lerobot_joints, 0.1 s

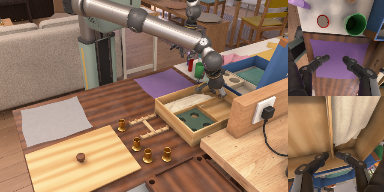R joints 88 -10 -136 20 -35 63 -11, 712 49 863, -8 48 -87, -97 18 19, 15, tips 0 -26 145, 23 103 128, 0 7 144, -23 106 126. L joints 115 39 -118 120 -65 13 -25, 452 161 925, -2 -9 -100, 97 -26 0, 30, tips 0 25 144, 23 -102 129, 0 -23 147, -23 -102 129. Torso joints 697. Base. Camera 1177 -901 1505, -58 60 -55, 72 70 0
{"right_j1.pos": 88.0, "right_j2.pos": -10.2, "right_j3.pos": -135.9, "right_j4.pos": 20.5, "right_j5.pos": -35.2, "right_j6.pos": 62.7, "right_j7.pos": -10.6, "right_grip.pos": 12, "right_thumb_x.pos": 0.0, "right_thumb_y.pos": -25.9, "right_thumb_z.pos": 145.1, "right_index_x.pos": 23.0, "right_index_y.pos": 102.8, "right_index_z.pos": 128.4, "right_middle_x.pos": 0.0, "right_middle_y.pos": 6.5, "right_middle_z.pos": 143.6, "right_ring_x.pos": -23.0, "right_ring_y.pos": 106.2, "right_ring_z.pos": 125.7, "left_j1.pos": 115.4, "left_j2.pos": 39.1, "left_j3.pos": -118.0, "left_j4.pos": 120.5, "left_j5.pos": -65.5, "left_j6.pos": 13.1, "left_j7.pos": -25.5, "left_grip.pos": 24, "left_thumb_x.pos": 0.0, "left_thumb_y.pos": 25.0, "left_thumb_z.pos": 144.4, "left_index_x.pos": 23.0, "left_index_y.pos": -102.4, "left_index_z.pos": 129.5, "left_middle_x.pos": 0.0, "left_middle_y.pos": -22.9, "left_middle_z.pos": 146.6, "left_ring_x.pos": -23.0, "left_ring_y.pos": -102.5, "left_ring_z.pos": 129.3, "t1.pos": 697.0, "forward.pos": 0.0, "left.pos": 0.0, "turn_left.pos": 0.0}

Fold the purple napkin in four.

{"right_j1.pos": 90.7, "right_j2.pos": -8.7, "right_j3.pos": -133.5, "right_j4.pos": 25.1, "right_j5.pos": -38.5, "right_j6.pos": 60.4, "right_j7.pos": -12.7, "right_grip.pos": 12, "right_thumb_x.pos": 0.0, "right_thumb_y.pos": -26.1, "right_thumb_z.pos": 144.8, "right_index_x.pos": 23.0, "right_index_y.pos": 102.9, "right_index_z.pos": 128.3, "right_middle_x.pos": 0.0, "right_middle_y.pos": 5.8, "right_middle_z.pos": 143.4, "right_ring_x.pos": -23.0, "right_ring_y.pos": 106.9, "right_ring_z.pos": 125.0, "left_j1.pos": 115.3, "left_j2.pos": 39.1, "left_j3.pos": -118.1, "left_j4.pos": 120.5, "left_j5.pos": -65.5, "left_j6.pos": 13.1, "left_j7.pos": -25.5, "left_grip.pos": 24, "left_thumb_x.pos": 0.0, "left_thumb_y.pos": 25.1, "left_thumb_z.pos": 144.4, "left_index_x.pos": 23.0, "left_index_y.pos": -102.6, "left_index_z.pos": 129.5, "left_middle_x.pos": 0.0, "left_middle_y.pos": -23.1, "left_middle_z.pos": 146.5, "left_ring_x.pos": -23.0, "left_ring_y.pos": -102.4, "left_ring_z.pos": 129.4, "t1.pos": 697.6, "forward.pos": 0.0, "left.pos": -0.1, "turn_left.pos": 0.0}
